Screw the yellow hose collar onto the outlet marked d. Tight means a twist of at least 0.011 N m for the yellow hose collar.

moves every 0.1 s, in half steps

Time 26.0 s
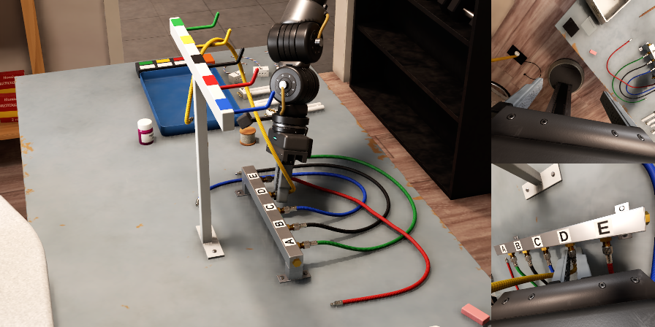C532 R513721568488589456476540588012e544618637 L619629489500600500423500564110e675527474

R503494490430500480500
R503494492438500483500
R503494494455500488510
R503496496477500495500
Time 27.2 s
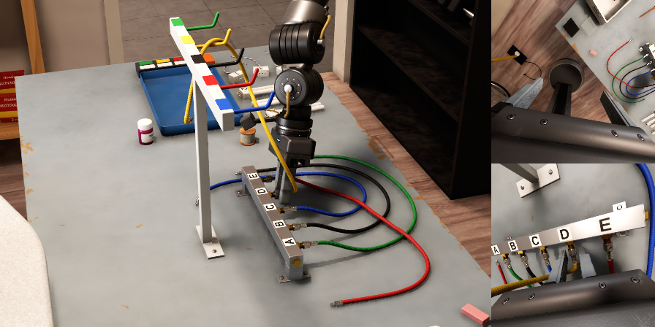C532 R514722569483596477475518595022e543619636 L619629488500600500423500564110e675527474

R495498509576500521500
R493496503550498515500
R498498502529500508500
hold
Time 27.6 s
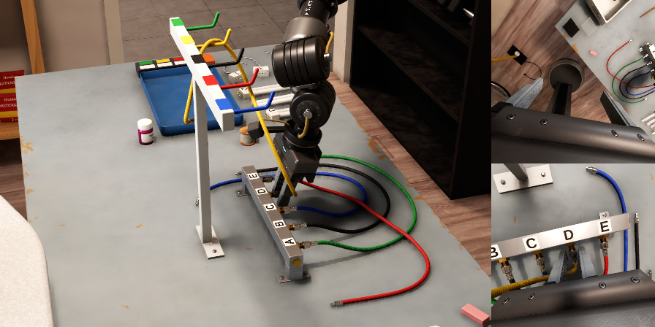C532 R513721570474596508475485596022e537628620 L618630488500600500423500564110e675527474

hold
hold
R500500500
R500500500500500500487
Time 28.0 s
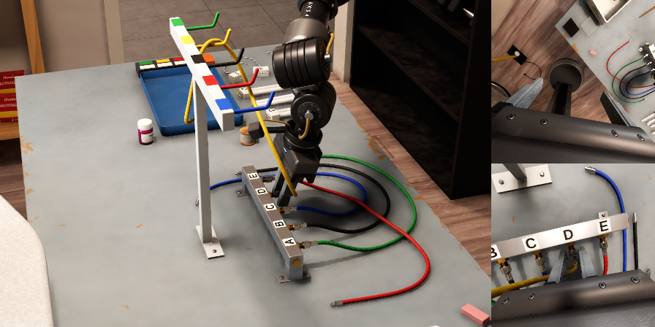C532 R513721570474596509475485596022e537628618 L618630488500600500423500564110e675527474

hold
hold
hold
hold
hold
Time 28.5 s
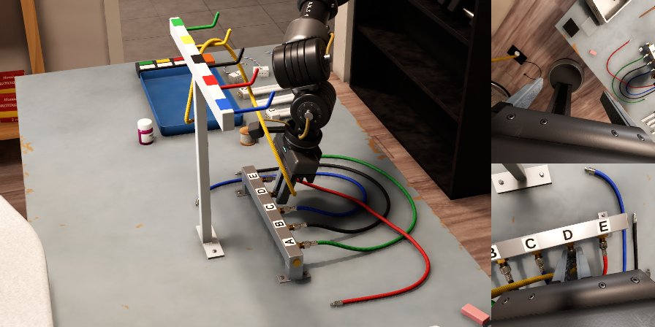C532 R513721570474596508475485596012e537628618 L618629488500600500423500564110e675527474

R503500496490500497500
R503502494469500490500
R505502493452500485500
R505500493442500484500
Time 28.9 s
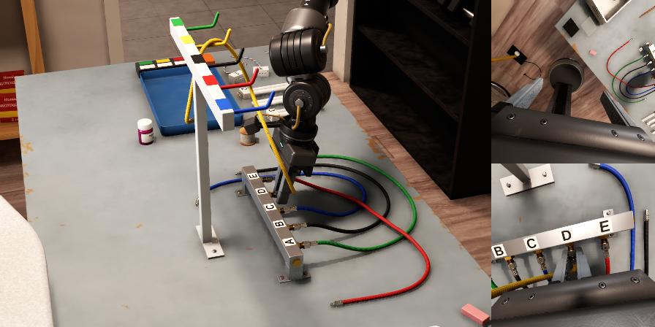C532 R513722569480597490475505597013e540623628 L618629488500600500423500564110e675527474

R505498491440500483500
R503496490438500483500
R503494492439500485500
R503492492437500485500
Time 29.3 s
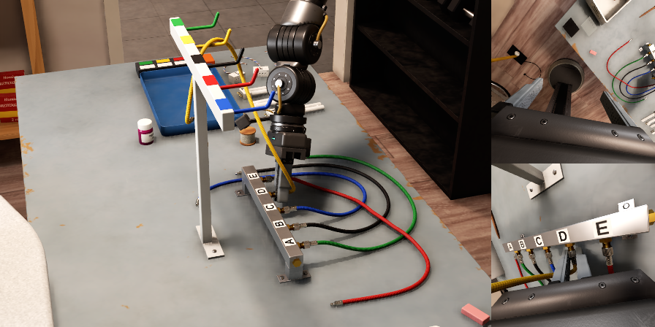C532 R513721568491585449477548585013e545617640 L618630488500600500423500564110e675527474

R501492494445500486500
R501492494455500488500
R501494496471502492500
hold
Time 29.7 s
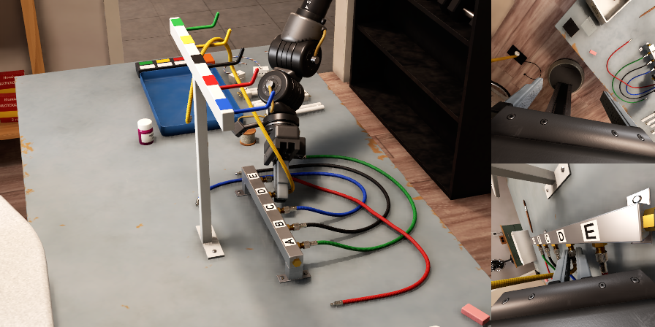C532 R514720567497565424483575564012e546621641 L618629488500600500423500564110e675527474

R500498498496500499500
hold
hold
hold
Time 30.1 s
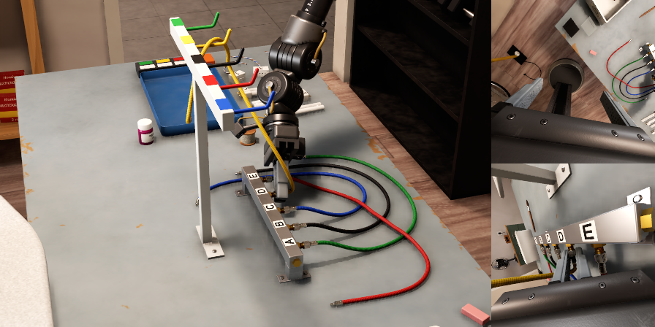C532 R514720567497564423483576563012e546621641 L618629488500600500423500564110e675527474

hold
hold
hold
hold
